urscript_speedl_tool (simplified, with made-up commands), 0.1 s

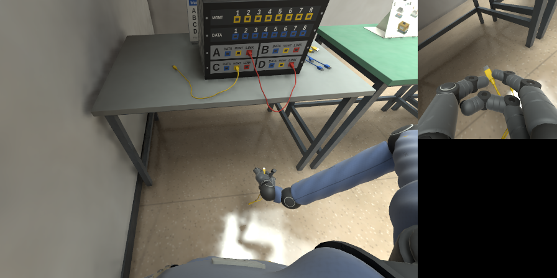R 321 951 538, 19 65 74, 81 32 -49, 0, tips 0 -8 169, 15 18 176, -15 -25 119. Base. Head -7 49. Camera 1295, 0 76 65, 100 0 0

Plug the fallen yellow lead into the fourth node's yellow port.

speedl(in_tool([0.064, -0.031, -0.068, 0.00, 0.00, 0.00]), a=5)
rq_move(255)
set_thumb([0.000, 0.000, 0.000])
set_index([0.000, 0.000, 0.000])
set_middle([0.000, 0.000, 0.000])
set_base([0.000, 0.000, 0.00])
set_head([0.00, 0.00])
